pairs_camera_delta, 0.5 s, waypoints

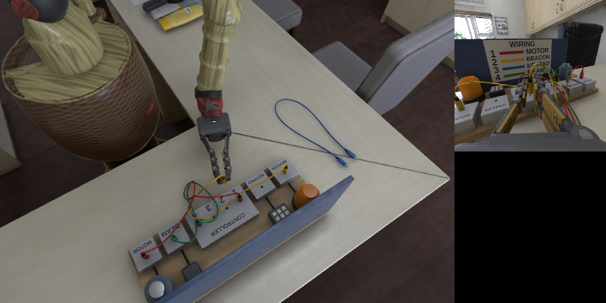R -12 59 771, 17 87 -47, -98 17 -3, 11. Base. Camera 814, -5 -49 -87

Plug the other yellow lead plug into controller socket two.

position x=+4 y=+53 z=-12 rotation rx=-1.8 ry=-2.0 rz=-3.5 grip=-10 | base forward=+0 left=+0 turn_left=+0.0
